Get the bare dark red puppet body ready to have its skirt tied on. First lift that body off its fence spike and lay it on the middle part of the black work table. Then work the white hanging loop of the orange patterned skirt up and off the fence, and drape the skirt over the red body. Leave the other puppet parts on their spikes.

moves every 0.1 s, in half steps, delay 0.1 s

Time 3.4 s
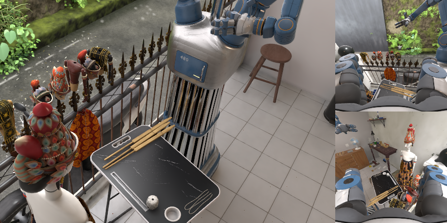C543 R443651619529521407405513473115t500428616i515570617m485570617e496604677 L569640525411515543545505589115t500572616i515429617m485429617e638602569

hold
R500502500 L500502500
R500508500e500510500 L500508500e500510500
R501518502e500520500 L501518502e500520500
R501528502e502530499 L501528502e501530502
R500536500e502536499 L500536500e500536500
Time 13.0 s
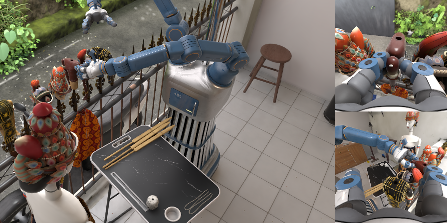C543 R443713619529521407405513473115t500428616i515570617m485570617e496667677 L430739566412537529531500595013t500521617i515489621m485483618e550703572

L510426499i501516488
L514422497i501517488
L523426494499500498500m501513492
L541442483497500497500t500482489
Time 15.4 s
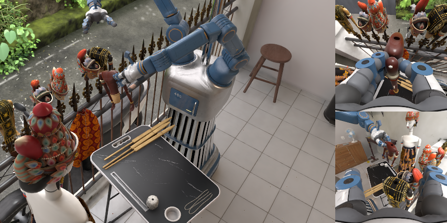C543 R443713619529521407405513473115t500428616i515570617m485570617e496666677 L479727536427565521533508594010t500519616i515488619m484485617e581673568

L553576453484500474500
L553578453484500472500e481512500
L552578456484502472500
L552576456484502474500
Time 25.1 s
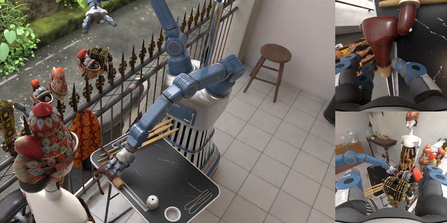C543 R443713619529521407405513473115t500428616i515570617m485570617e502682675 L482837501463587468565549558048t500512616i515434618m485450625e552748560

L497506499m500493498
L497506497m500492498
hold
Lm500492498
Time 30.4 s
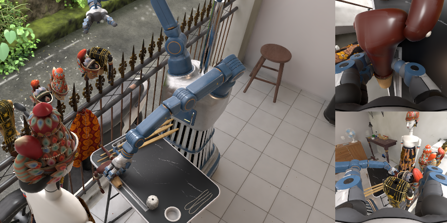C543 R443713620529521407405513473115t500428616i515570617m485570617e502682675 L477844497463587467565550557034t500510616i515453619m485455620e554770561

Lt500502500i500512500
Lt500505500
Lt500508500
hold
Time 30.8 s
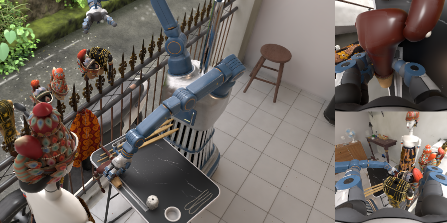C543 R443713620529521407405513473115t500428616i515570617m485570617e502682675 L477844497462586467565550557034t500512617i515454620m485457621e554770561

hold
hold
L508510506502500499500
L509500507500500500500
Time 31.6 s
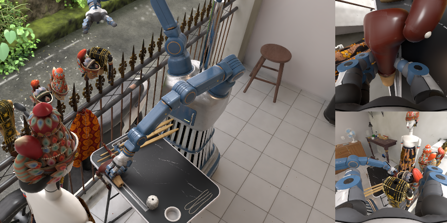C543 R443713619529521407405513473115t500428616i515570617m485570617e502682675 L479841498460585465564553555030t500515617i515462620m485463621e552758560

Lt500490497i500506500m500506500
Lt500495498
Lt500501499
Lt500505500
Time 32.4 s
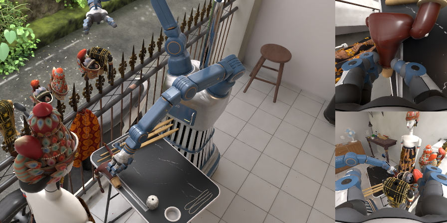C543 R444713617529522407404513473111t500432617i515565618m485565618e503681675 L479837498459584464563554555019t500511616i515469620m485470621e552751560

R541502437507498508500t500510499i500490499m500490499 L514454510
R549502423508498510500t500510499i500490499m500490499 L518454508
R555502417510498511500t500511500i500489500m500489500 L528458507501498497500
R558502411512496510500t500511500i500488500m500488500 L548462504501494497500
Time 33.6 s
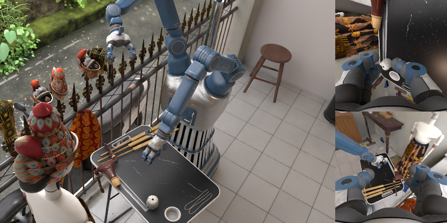C543 R476718564526549417405496468062t500457616i515542617m485542617e512676668 L521810500467586460552552568019t500511616i515469620m485470621e570707561

R527538433510498511500t500499500i500501500m500501500 L601464498504486499500
R521546435511498513500 L600464496504486499500
R518554438511498513500i500501500m500501500e452528460 L601464498503486497500
R511560443510498511500 L599464499503486497500
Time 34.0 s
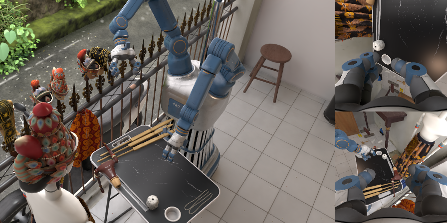C543 R483729547522559422407489465062t500457616i515541617m485541617e500681659 L547801499473587459544549575019t500511616i515469620m485470621e587693562

R505566447512498510500 L599464499503486497500
R503574450513498512500 L601464498504486499500
R500580451511498513500 L601464498504486499500
R493586458511496513500 L601464498503486497500
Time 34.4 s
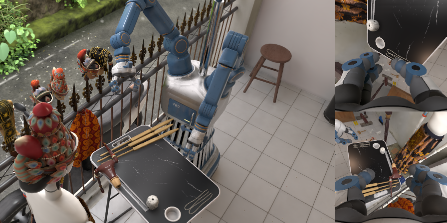C543 R483743537519567428409485462062t500457616i515541617m485541617e494686650 L567794499478588458537547580019t500511616i515469620m485470621e598687565

R487590462511496513500 L601464498503486497500
R485594463511498513500 L599462499504486499500
R487594462511498513500 L600462496504486499500
R486594460511498513500 L601464498501486497500
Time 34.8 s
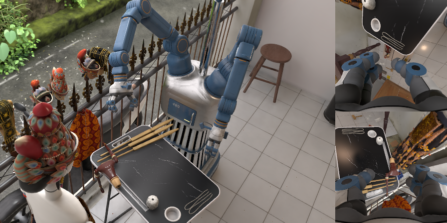C543 R481763528514574434411480458062t500457616i515541617m485541617e490693635 L589786498484589458529545585019t500511616i515469620m485470621e613681570

R486596460511498513500 L599466499501486497500
R487594462511498513500 L590466497504488499500
R487594462511498513500 L582470496504488499500
R485594463511496513500 L561478497501490497500
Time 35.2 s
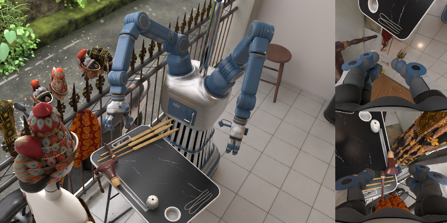C543 R478785519508581442414476454062t500457616i515541617m485541617e489704619 L610778498489590459521543588019t500511616i515469620m485470621e625678576

R485594463511496513500 L536486500
R487594462511498513500 L517492500500498500500
R490590465510500511500
R492582471507500508500
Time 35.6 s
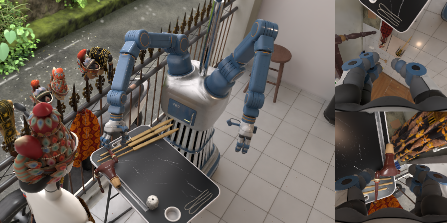C543 R474806510502586449418472450062t500457616i515541617m485541617e491718604 L617776498491591459518542589019t500511616i515469620m485470621e630677579

R493574475
R498570475501500502500
R498566477 L500500500
R500552483
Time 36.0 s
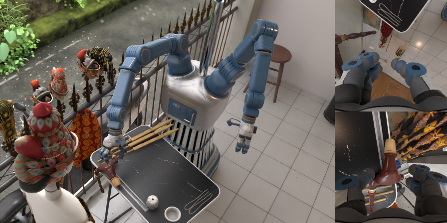C543 R473823504500588452419471449062t500457616i515541617m485541617e493734595 L617776498491591459518542589019t500511616i515469620m485470621e630677579

R500534489
R501516496
hold
hold
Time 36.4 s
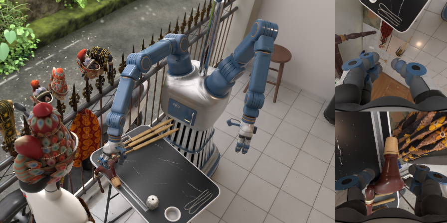C543 R473830502499587452419471449062t500457616i515541617m485541617e495743592 L617776497491591459518542589019t500511616i515469620m485470621e630677579

hold
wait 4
R499508496t500501500
R497520492t500504500i500497500m500497500
R497530491501500497500t500502500i500498500m500498500
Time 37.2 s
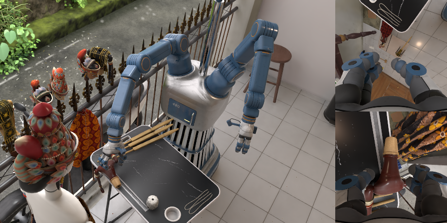C543 R473831501499587452419471449062t500457616i515541617m485541617e495744592 L617776498491591459518542589019t500511616i515469620m485470621e630677579

R496530489t500503500i500497500m500497500
R496528489t500508498i500493499m500493499
R498522488t500502500i500499500m500499500
R500520489t500499500
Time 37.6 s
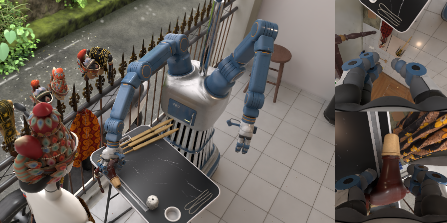C543 R472837499500588452419472449053t500462615i515537617m485537617e496754590 L617776498491591459518542589019t500511616i515469620m485470621e630677579

R500520489t500497501
R500518489
R501516491
hold
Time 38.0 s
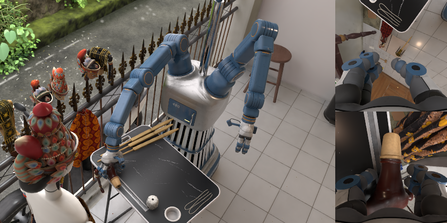C543 R472842496500588452419472449055t500461616i515538617m485538617e500763588 L617776498491591459518542589019t500511616i515469620m485470621e630677579

hold
Rt500499500
hold
R500506500500500500500
R503504503501496497500t500498500
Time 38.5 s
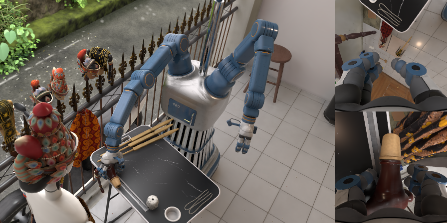C543 R472842496501588452419472449055t500461616i515538617m485538617e501766588 L617776498491591459518542589019t500511616i515469620m485470621e630677579

R506500506503492497500
R508498510503490497500
R508496510503488497500t500498501
R506500511502488495500
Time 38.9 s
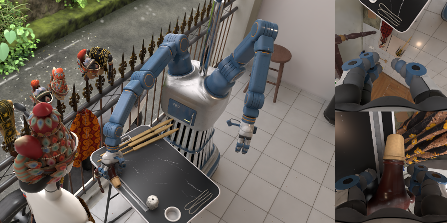C543 R473842497505589454421476444056t500460616i515538617m485539617e501767589 L617776497491591459518542589019t500511616i515469620m485470621e630677579

R506504511502490495500t500501500
R505502507t500501500
hold
hold
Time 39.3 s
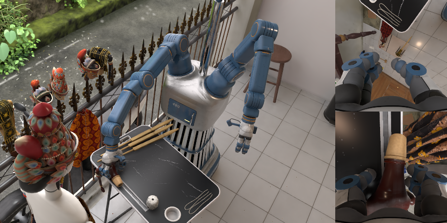C543 R475842499511589456424479438057t500460616i515538617m485539617e500768589 L617776497491591459518542589019t500511616i515469620m485470621e630677579

hold
hold
R500502500t500506500i500495500m500495500
R500504500t500511500i500489500m500489500
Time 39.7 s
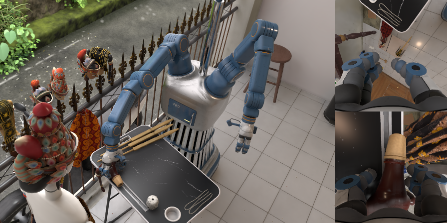C543 R475842499511589456424479438056t500460616i515538617m485539617e500768589 L617776498491591459518542589019t500511616i515469620m485470621e630677579

R500508500t500512500i500488500m500488500
R499508498t500512500i500488500m500502500
Rt500500499i500501499m500500499e524540496
R500506500t500504498i500499499m500495498
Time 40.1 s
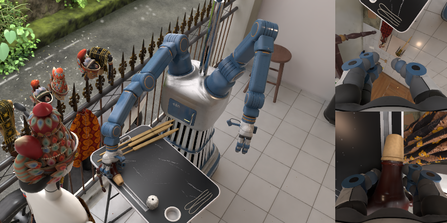C543 R475843499511589456424479438038t500470616i515528618m485534618e502771589 L617776498491591459518542589019t500511616i515469620m485470621e630677579

Rt500508495i500494496m500487496
Rt500510495i500491496m500486496
Rt500511495i500489496m500486495
Rt500511496
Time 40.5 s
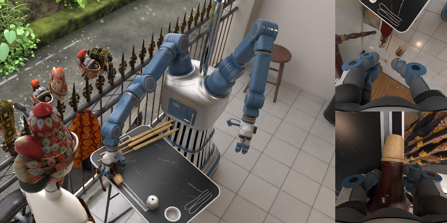C543 R475843499511589456424479438036t500472614i515528616m485532617e504774589 L617776498491591459518542589019t500511616i515469620m485470621e630677579

Rm500487496
hold
hold
R499492498e485480499
R497482497499500503500
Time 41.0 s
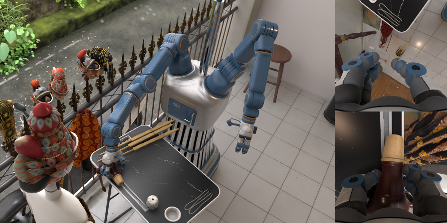C543 R475843499511589456424479438035t500472614i515528616m485531617e504774589 L617776498491591459518542589019t500511616i515469620m485470621e630677579

R497474497
R497472499497500503500
R497474499
R496476499499500503500
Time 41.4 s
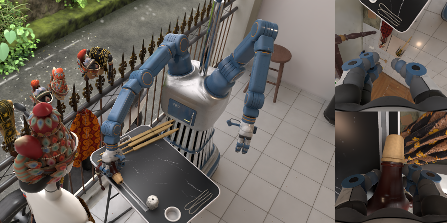C543 R474839498510589455425477439035t500471615i515527616m485531617e499764589 L617776497491591459518542589019t500511616i515469620m485470621e630677579

R497486499
hold
hold
hold
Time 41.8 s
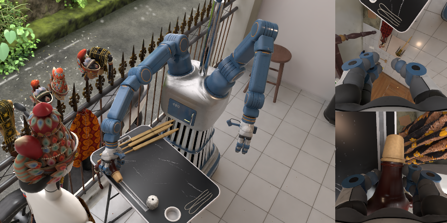C543 R473836498509589454425476439035t500471615i515527616m485531617e497761590 L617776497491591459518542589019t500511616i515469620m485470621e630677579

R499486503
R497474503499500503500
R494456506496500506500
R493444509496500506500
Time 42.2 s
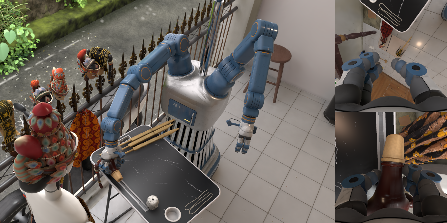C543 R473834498508588454425475439035t500471615i515527616m485531617e496758590 L617776497491591459518542589019t500511616i515469620m485470621e630677579

R490434512496500506500
R491430512
R491426512497500503500t500512495i501491497
R491422512
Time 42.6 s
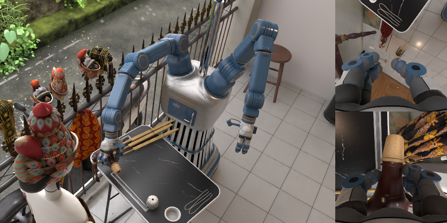C543 R471820501505587451426470440035t500471615i515527616m485531617e492742594 L617776497491591459518542589019t500511616i515469620m485470621e630677579

R491420512
R493422511501500502500
R501428508499498503500
R511436507
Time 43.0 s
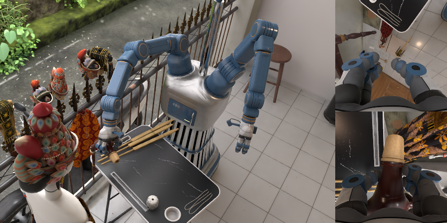C543 R469803503503587450427468440035t500471615i515527616m485531617e491729599 L617776497491591459518542589019t500511616i515469620m485470621e630677579

R532454501500496500500
R557472494500494500500
R584490487502492499500
R600500481502490499500
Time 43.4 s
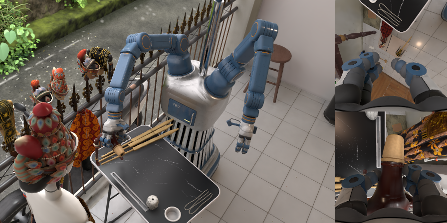C543 R476793503504586450429467438035t500471615i515527616m485531617e494720601 L617776498491591459518542589019t500511616i515469620m485470621e630677579

R608504481502490499500
R608502481500490500500
R605504479500490500500
R605504478502490499500
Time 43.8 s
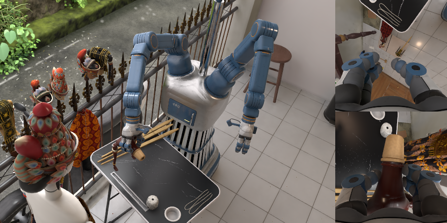C543 R499793499508587451433468433035t500471615i515527616m485531617e503716596 L617776497491591459518542589019t500511616i515469620m485470621e630677579

R603506478502492499500
R600508477501492497500
R596508476501492497500
R592508473500492500500
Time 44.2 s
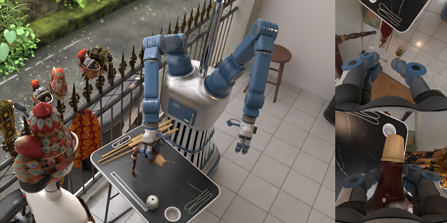C543 R522795493513587452438470428035t500471615i515527616m485531617e514716590 L617776497491591459518542589019t500511616i515469620m485470621e630677579

R592508471500492500500
R592508471502492499500
R590510472502494499500i502492497m500487495
R585510472501494497500
